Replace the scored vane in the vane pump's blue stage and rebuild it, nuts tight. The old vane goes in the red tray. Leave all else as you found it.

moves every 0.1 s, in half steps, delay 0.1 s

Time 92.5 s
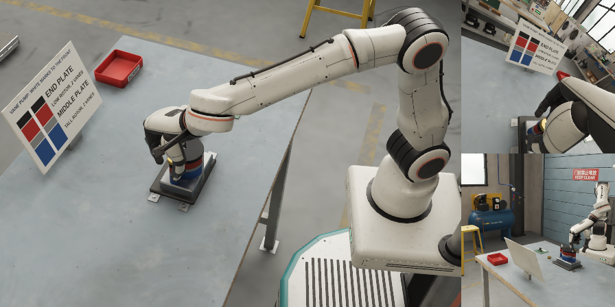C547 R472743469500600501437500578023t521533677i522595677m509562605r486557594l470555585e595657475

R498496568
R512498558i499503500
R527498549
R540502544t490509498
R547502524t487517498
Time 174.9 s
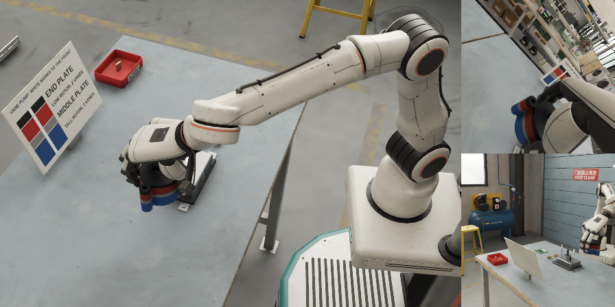C547 R472734449507598520406500533077t522517677i534615678m509615678r486561580l469559573e594658471

R523490569
R522490571500500500500
R522492571
R523492570
R523492570
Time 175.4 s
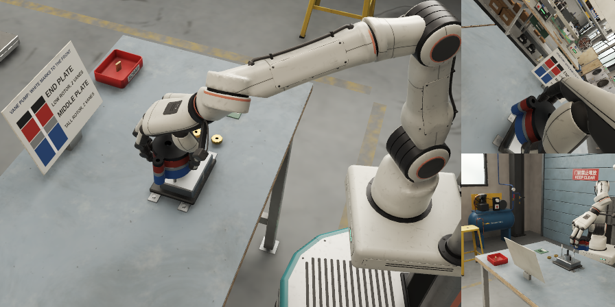C547 R477733467507598519406500533077t522517677i534615678m509615678r486561580l469559573e603654478

R523490569
R520492563
R518492558500502500500
R515492546
R511492530
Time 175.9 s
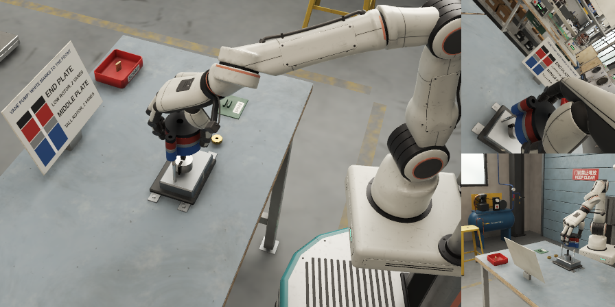C547 R482733484507598519406500534077t522517677i534615678m509615678r486561580l469559573e612653482

R506492515
R504492505
hold
hold
hold
hold
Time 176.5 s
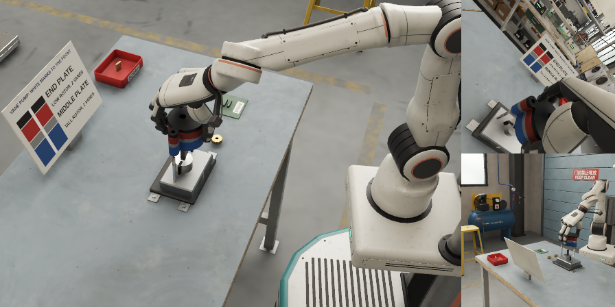C547 R483733487507598519406500534077t522517677i534615678m509615678r486561580l469559573e613653483

R502492499
R502496499
R500500500
R502504499
R503504501
R503504501
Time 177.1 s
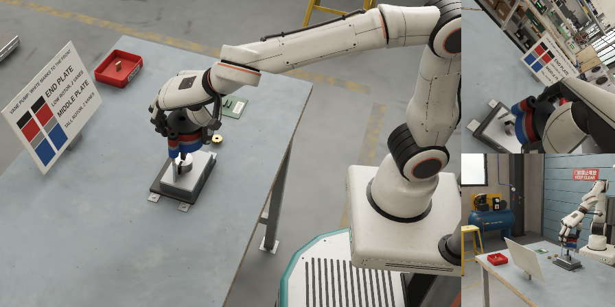C547 R483735487507598519406501534077t522517677i534615678m509615678r486561580l469559573e613653483

R501502502
R503502501
R503502501
R502504499
R502504499
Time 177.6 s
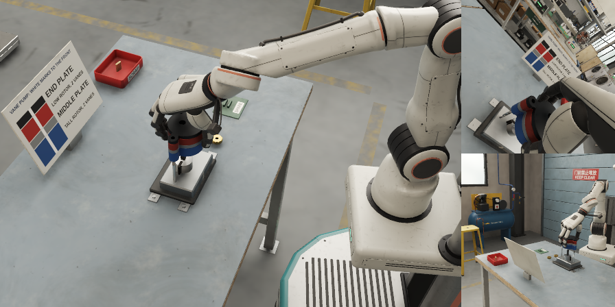C547 R483738487507598519406500534077t522517677i534615678m509615678r486561580l469559573e612653483

R503504501
R503502501
R503502501
R502504499
R502504499
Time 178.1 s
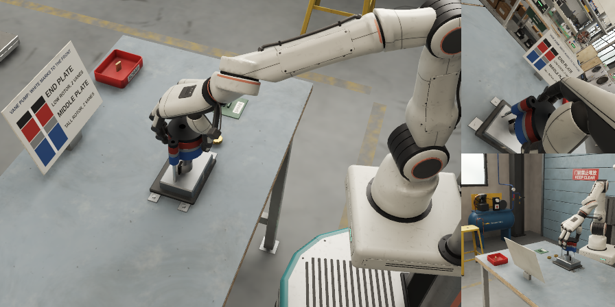C547 R483741487507598519406500534077t522517677i534615678m509615678r486561580l469559573e611653482

R503504501
R503502501
R503502501
R502502499
R503502501
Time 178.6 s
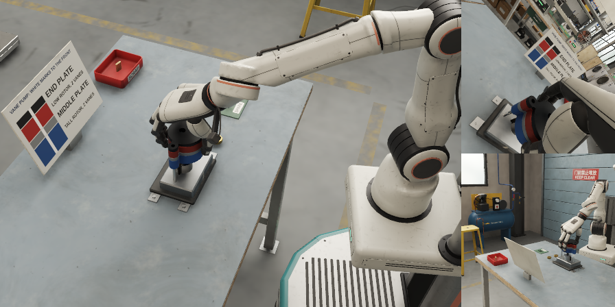C547 R483745487507598519406501534077t522517677i534615678m509615678r486561580l469559573e610653482

R503502501
R503502501
R502504499
R502504499
R503504501t501543491
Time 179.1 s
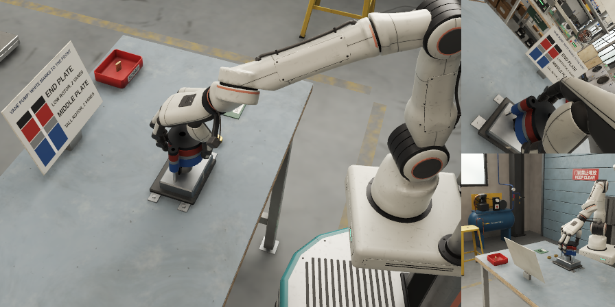C547 R483748487507598519406500534077t522517677i534615678m509615678r486561580l469559573e610653482

R503504501
R503504501
R502502499
R503502501
R503502501
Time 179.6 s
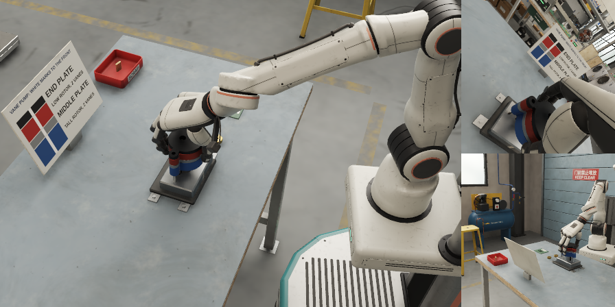C547 R483751487507598519406500534077t522517677i534615678m509616678r486561580l469559573e609653482

R503504501
R502504499
R502504499
R503504501
R503502501
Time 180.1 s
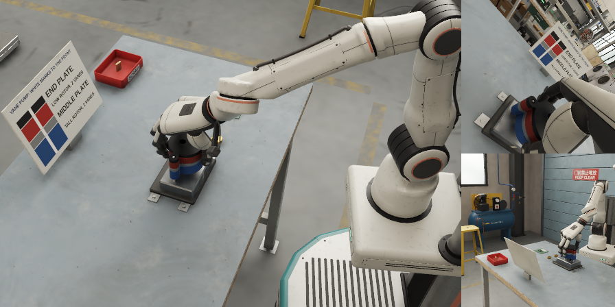C547 R483754487507598519406500534077t522517677i534615678m509616678r486561580l469559573e608653482

R501502502
R500502500
R502504499
R502504499
R503504501
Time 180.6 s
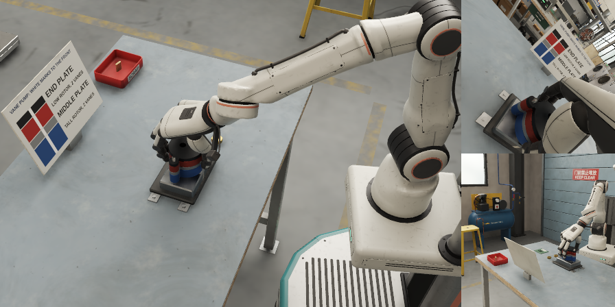C547 R483757487507598519406500534077t522517677i534615678m509615678r486561580l469559573e607654482

R503502501
R503504501
R503504501
R503492501
hold
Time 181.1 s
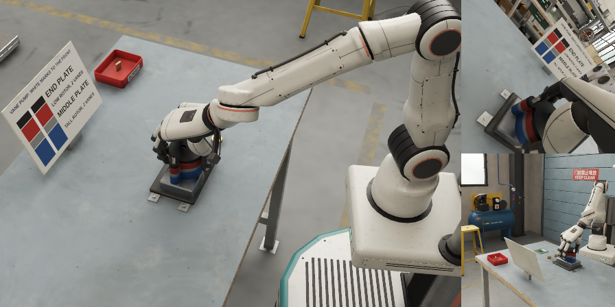C547 R483759487507598519406500534077t522517677i534615678m509616678r486561580l469559573e606654482

hold
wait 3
R503498501t502535495i498481498m500483497
Rt501513499i499493499m500493499
Rt500499500i500501500m500501500
Rt500499500i500501500m500501500
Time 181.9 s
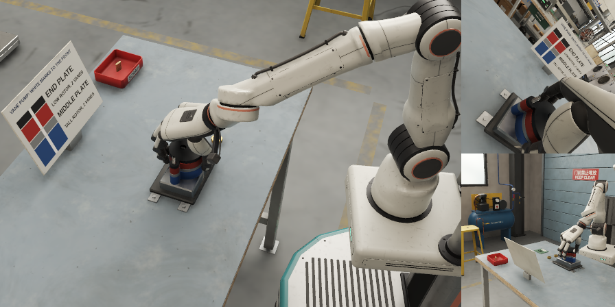C547 R483759487507598519406500534079t522515677i534616678m509616678r486561580l469559573e606654482

Rt500499500i500502500m500502500
Rt500499500i500502500m500502500
Rt500495500i500505500m500505500r500499501l500499501
Rt500490500i500509500m500510500r500497504l501497504
Rt500490500i500511500m500511500r500496506l500498504
Rt500494500i500506500m500506500r500498508l501498507
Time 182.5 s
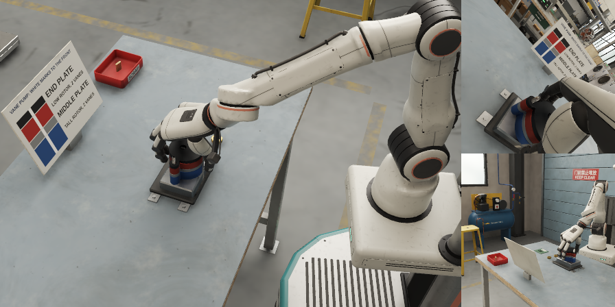C547 R483759487507598519406500534097t522507677i534625678m509626678r486559583l469557575e606654482

Rt500498500l501499506
Rr500500503l501500504
Rt500501500r500500503l501500502
R500484500r500500503l500500503
R500466500r500500503
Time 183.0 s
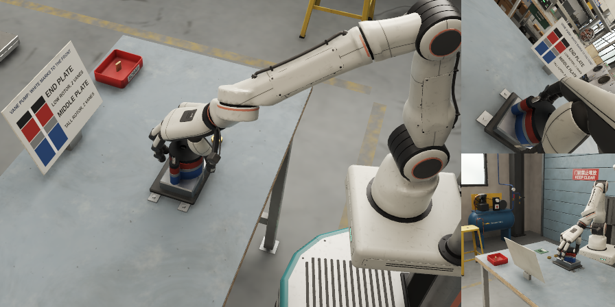C547 R483759487507598519406500534105t522503677i534629678m509630678r486557591l470556582e606654482

R503446501r500500502l500500502
R503432501
R503426501r500500501
R503430501
R501442502
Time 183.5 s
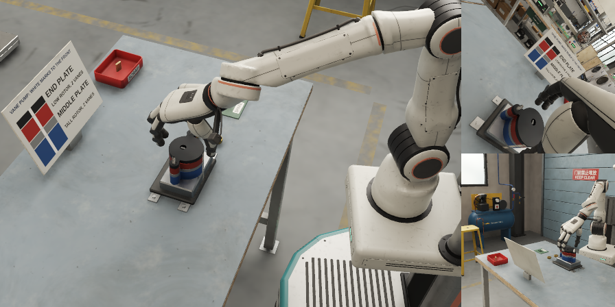C547 R483743487507598519406500534104t522503677i534629678m509629678r486557593l469556585e611653482

R501458502
R501476502
hold
hold
hold
hold
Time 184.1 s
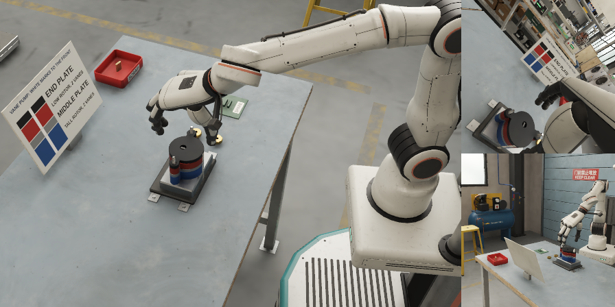C547 R483735487507598519406500534104t522503677i534629678m509630678r486557594l469556585e613653483

hold
R502498499
R502500499
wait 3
Ri499501500m500499500
Rt500496500i497505500m499485498
Rt500489500i493512500m498455478
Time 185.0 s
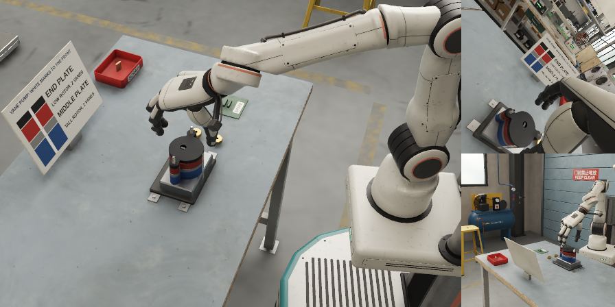C547 R483735487507598519406500534104t522503677i533630678m509628678r486557594l469556585e613653483

Rt500484499i491515499m499438445
Rt500486498i491513498m501456438
Rm502482461
Rm501496486
Rm500499493
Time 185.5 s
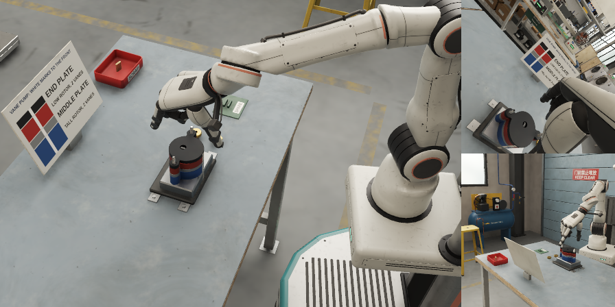C547 R483735487507598519406500534098t521485675i522647677m509562612r486557594l469556585e613653483

Rm500500494
hold
hold
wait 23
R503498512497494499500t500510501i500496501
R505498526496484500500t500515501i500490501
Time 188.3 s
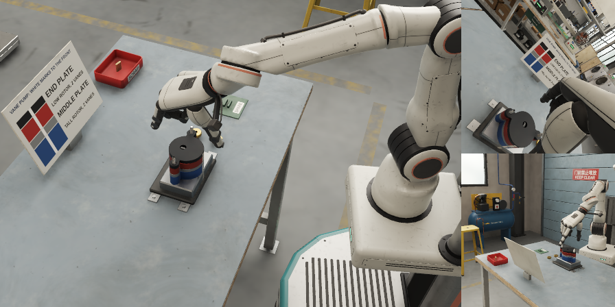C547 R483735487507598519406500534098t521484675i521647677m509562606r486557594l469556585e613653483

R508496544494476501500t500516501i500489501
R510496554491470499500t500514500i500490499
R510496559491468499500t500514500i500491499
R508496560490468502500t500514500i500489499
R509496557489468500500t500513500i500487500
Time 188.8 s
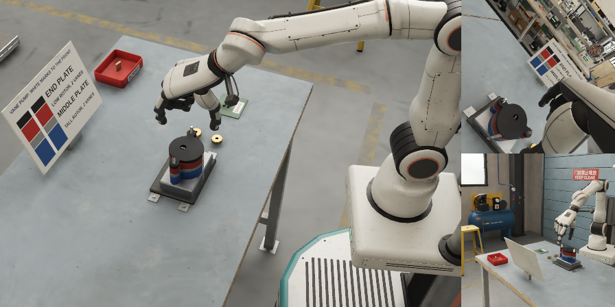C547 R484735498504599515401503511066t522508676i522629678m509562606r486557594l469556585e617652484

R510496559491468499500t500511500i500486500
R507498558491468499500t500510500i500487500
R508504555491466499500t500509500i500488500
R508508549489466500500t500508500i500489500
R506512545489466500500t500499500i500499500
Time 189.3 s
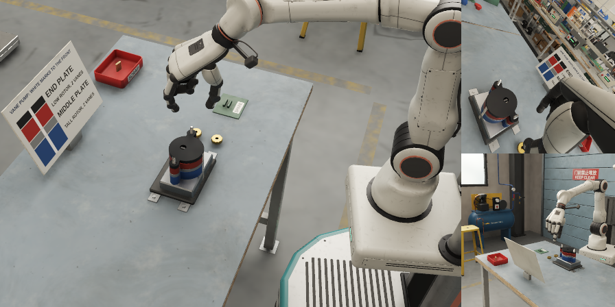C547 R486735513501600507402503480037t522526676i522608678m509562606r486557594l469556585e614653487

R505514537492470501500t500511498i501488498m500500497r500500498l501500498
R503516527494478501500t500502500i500497500m500501500r500500501l501500500
R504524524497488499500t499503501i499498501m500500501r500500501
R505540526t500506499i500494499m500500501r500500499l500500499
R505554522t500499500i499500500m500500501r499500500l500499500
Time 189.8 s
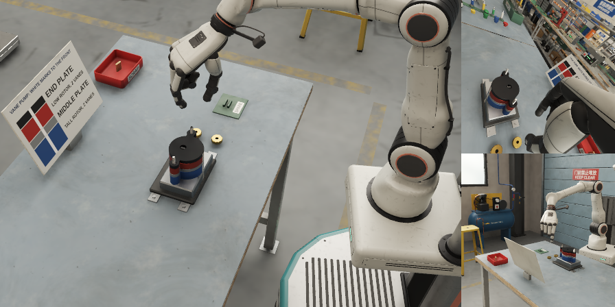C547 R487739522500600500410500457027t521532676i522600678m509562605r486557594l470556585e605654493

R504564514500500500500t500499500i500501500r500500501
R503570507t500497501r500500501l500500501
R503568503
R502560499
R502548499
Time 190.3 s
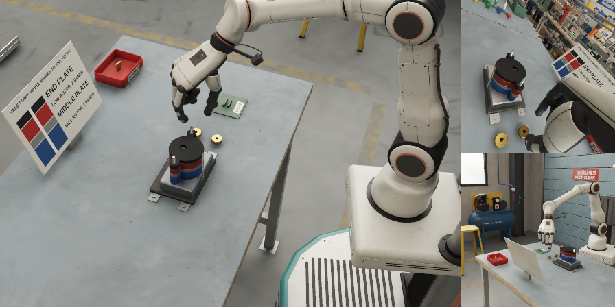C547 R488757526501600500410501457026t521533676i522600678m509562606r486557594l470555585e600656497

R502528499
hold
hold
hold
hold
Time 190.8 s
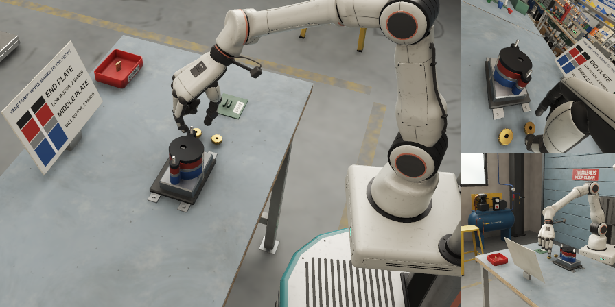C547 R488764525500600500410500457026t521533677i522600678m509562606r486557594l470555585e597657498

hold
R501498497
hold
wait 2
R502508504
R502518506
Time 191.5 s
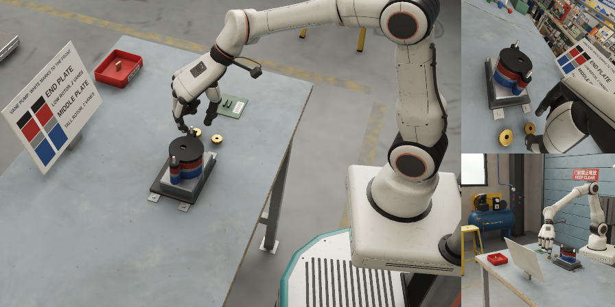C547 R488764525500600500410500457026t521533677i522600678m509562606r486557594l470555585e598657498

R502522504
R501520502
R502520499
R502518499
hold
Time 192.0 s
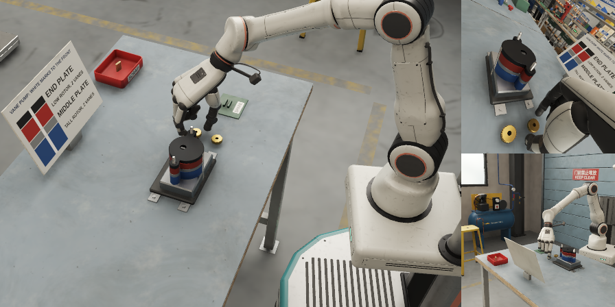C547 R488770526501600500410500457026t521533677i522600678m509562606r486557594l470555585e595658499

hold
R502498499
Rt500506500i499496500
Rt500512500i500490500
Rt500512500i500489500
Rt500511500i501489500
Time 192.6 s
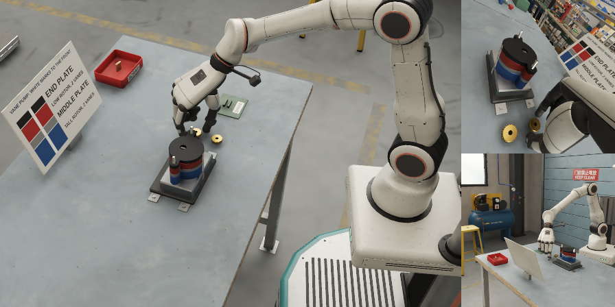C547 R488771526500600500410500457018t521539677i522596678m509562606r486557594l470555585e595658500

Rt500499500i500499500
Rt500503498i500495498m500500497r500500498l501500498
Rt501509496i501491496m500499495r500500496l501501496
Rt501511497i501491497m500500495r500500496
Rt501512497i502490497m500500495r500500496l501501496
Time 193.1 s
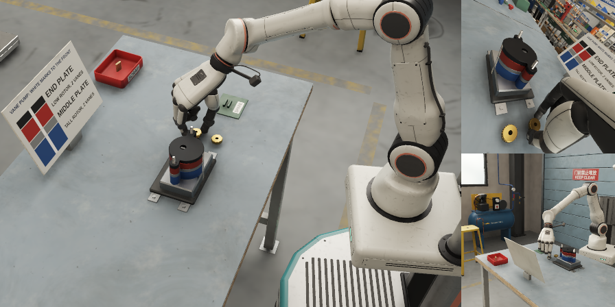C547 R488771526500600500410500457011t521543676i522589677m509562603r486557592l470556583e595658500

Rm500500495r500500496l501501497
Rm500500496r500501496l501501497
Rm500500496r500501496l500501497
Rm500500496r500501496l500500497
R503486501m500500496r500501496l500501497
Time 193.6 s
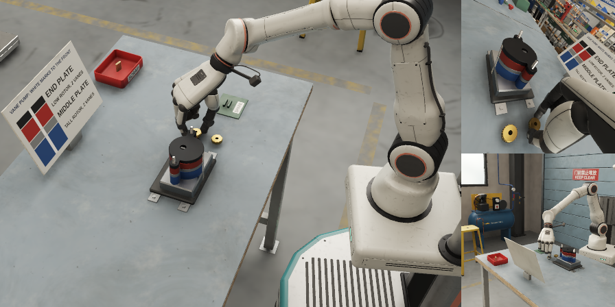C547 R488771526500600500410500457010t522544676i522590677m509562596r486558586l470558577e595658500

R503466501m500501496r500501496l500501497
R502438499
R502412499m500502498r499502498l500501498
R502394499
R501390497
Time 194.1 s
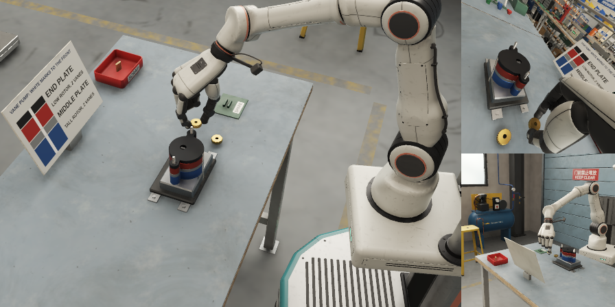C547 R488759526500600500410500457011t522544676i522590677m509563590r486559580l469559573e599656497

R501400482
R500414459
R497438432
R493464412
R494488409
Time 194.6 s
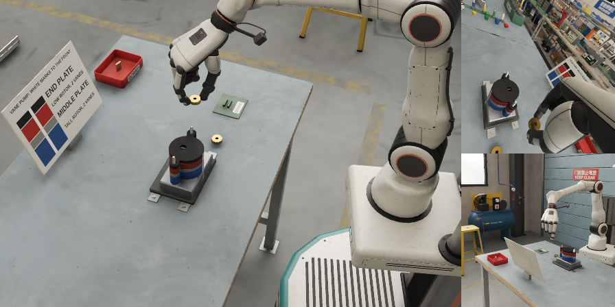C547 R487735518500600500410500457011t522544676i522590677m509564589r486560580l469560572e607654492

R497502427
R497512453
R499524477
R501522493
hold
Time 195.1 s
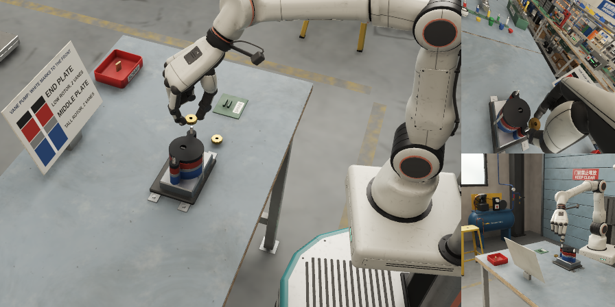C547 R486736501501600501410501457011t522544676i522590677m509564589r486560580l469560572e610653488

R503500501
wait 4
R501498502
hold
hold
hold
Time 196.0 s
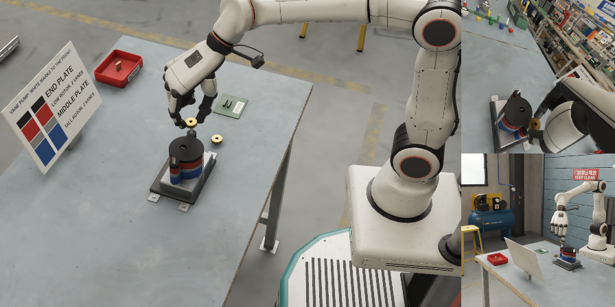C547 R486737501500600500410500457011t522544676i522590677m509564589r486560580l469560572e610653488

R503500501
R504504505
R504506505
R503508503
R502508499
R502510499
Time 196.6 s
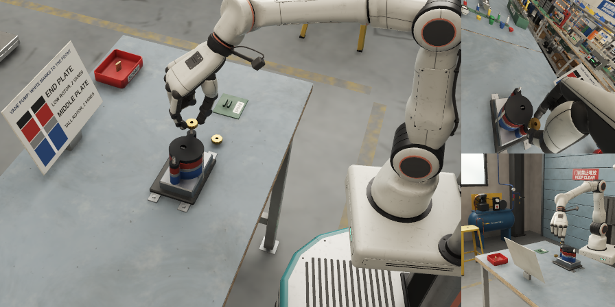C547 R486739502500600500410500457011t522544676i522590677m509564589r486560580l469560572e610653488

R502510499
R503508501
R503508501
R501508502
R500508500
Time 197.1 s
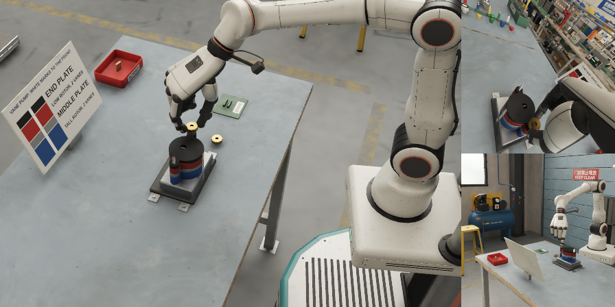C547 R486742502500600500410500457011t522544676i522590677m509564589r486560580l469560572e609653488

R502502499
hold
hold
R502500499500520500500
R502500499500540500500
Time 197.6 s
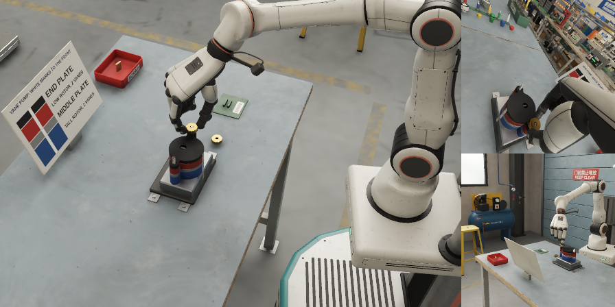C547 R486743501500600500409500459011t522544676i522590677m509564589r486560580l469560572e609653489

R502500499500548500500
R502502499500548500500
R502500499501546502500
R502500499503544501500
R502502499502544499500
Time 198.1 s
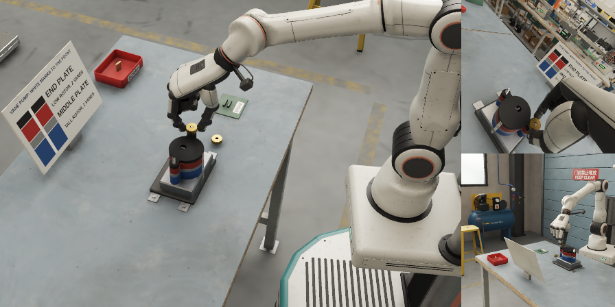C547 R486743501500600499400500501011t521545676i522590677m509564589r486560580l469560572e616652485

R502502499502544499500
R502500499502544499500
R502500499502546499500
R502502499502548499500
R502502499502550499500
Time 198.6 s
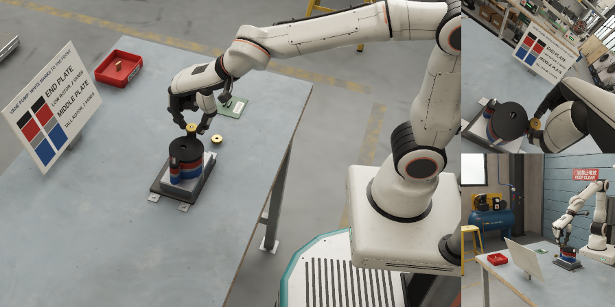C547 R486743501500600499409501542011t521545676i522590677m509564589r486560580l469560572e618652484

R500500500502552499500
R500502500502566499500
R502502499502580499500t502509498i501490498r500501499
R501500497502560499500t500504499i500496499r500501500
R500502500501526497500t499500500i500500499r500499500
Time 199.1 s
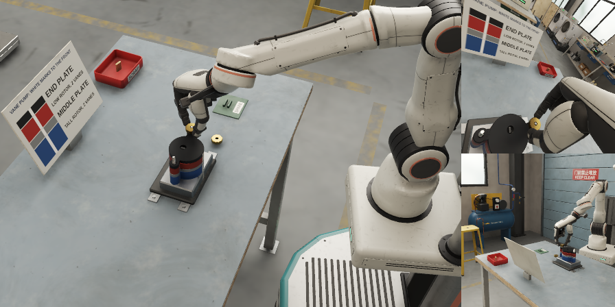C547 R486743501499600500449500586011t522545676i522590678m509564589r486560580l469560572e610653483

R501502502501506497500t500499500i500501500r500499500
Rt500498500i500501500
R502500499t500498500i500502500
Rt500496500i500504500
Rt501492500i500507500m500498507r500497504l501498505
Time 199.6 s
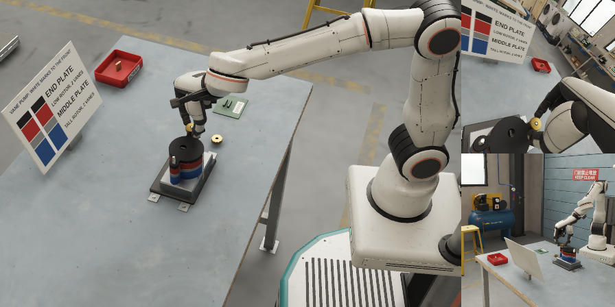C547 R486743501500600500454500589015t520542676i522593677m509564589r486560580l469560572e606654483

Rm500499508r500498509l500498504
Rm500500508r500499507l501497508
Rt500498501i499501501m499500508r500500504l500499505
R489496494m499499507r500500503l500500504
R470492485t500499500m500499505r500500503l500500502
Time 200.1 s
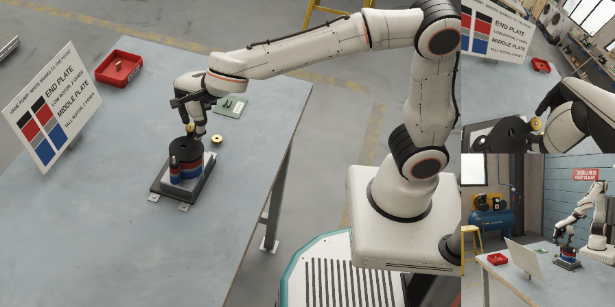C547 R486743501500600500454500589026t521534677i522600678m509563601r486557588l469556581e606654483

R479492476500498500500r500500503l501500502
R510494472500496500500r500500503l501500502
R540496476500494500500m500500501r500500503l501500502
R553498486498494501500l500499502
R556500504498494501500l500499501
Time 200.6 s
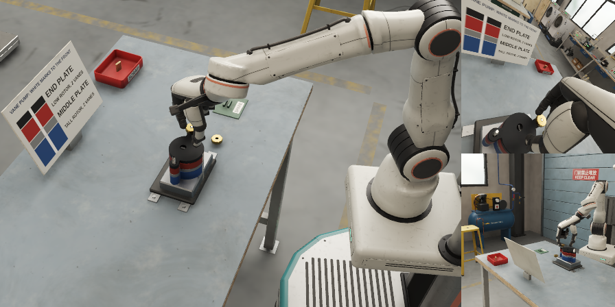C547 R486742494500600501450499587030t521533676i522607679m509562605r486557593l470556584e606654482

R560502518499496498500i499487498
R541502530499498498500i500479497
R507500543499496498500i502482497
R474500550499494498500i501494499
R449500548500494500500i500502501
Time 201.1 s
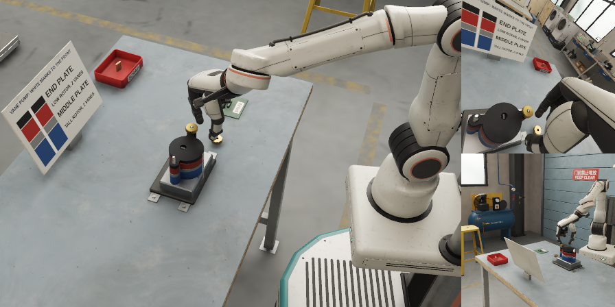C547 R494742502500600500446500584024t521533676i522595677m509562605r486557594l469555585e617652484

R439498530500496500500i499505501
R442498512500496500500
R447498494501494502500
R448500479502494504500t509509500
R465502465502496504500t514517500
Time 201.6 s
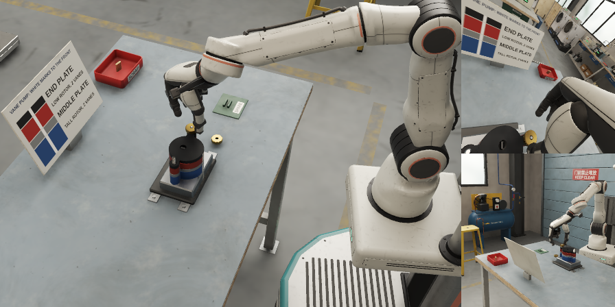C547 R480742506502600499441502581041t511518677i521599678m509562605r486557594l469555585e604654484

R496504456502496504500t511521499
R533498455502494504500t503508499
R558496462501494502500t498499500
R566498476498494501500t497495500
R562500493498494501500
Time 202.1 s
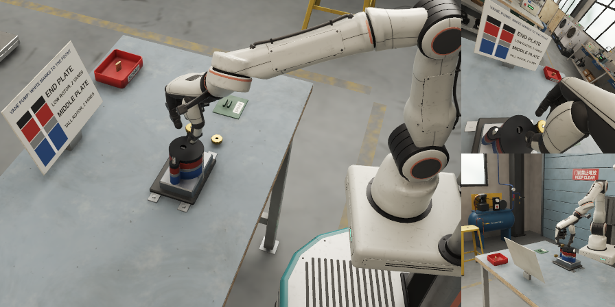C547 R484742495500600501437499578022t523537676i521599678m509562605r486557594l469555585e608653483

R556500513499496498500t499498500
R558504530498498496500i499489499
R538506538498496496500i500482499
R502504545498494496500i502484499
R465500545499496498500i501495499
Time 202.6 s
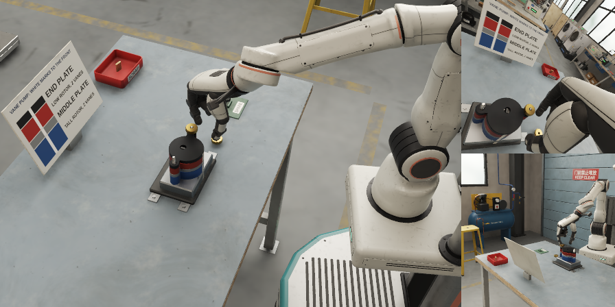C547 R495742501499600500433499574025t521533676i521598678m509562605r486557594l469555585e622652484

R441500536500496500500i500502500
R434500519500494500500
R440500502500494500500
R448498485501496502500i500502500
R453498470502496504500t509510500
